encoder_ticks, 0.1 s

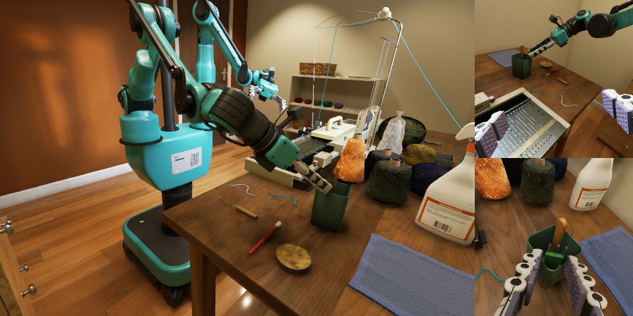R joints 12 49 121 50 72 105, 783 -150 866, 46 65 -61, 82 -58 0, 33. L joints 26 1 143 71 79 115, 451 119 971, 57 -75 -33, -66 -66 35, 116. Torso joints 15. Camera 948 -625 1095, -60 71 -36, 75 66 4
2187,2609,3425,2620,2865,3238,33,2345,2057,3673,2853,2949,3360,116,15

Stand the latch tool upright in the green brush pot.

2189,2603,3423,2621,2867,3237,33,2345,2057,3673,2853,2949,3360,116,15
